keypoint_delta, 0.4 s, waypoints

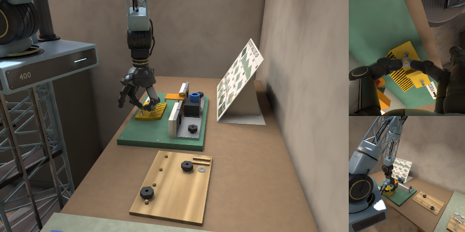R -128 455 1010, -1 100 1, -77 -1 63, 15, tips 0 -21 157, 30 100 174, 0 17 159, -30 100 174. Base. Camera 518, 0 44 90, 100 1 0

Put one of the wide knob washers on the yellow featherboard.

R497500496488500510511501491t500502499i500500499m500496498r500500500 B500500500
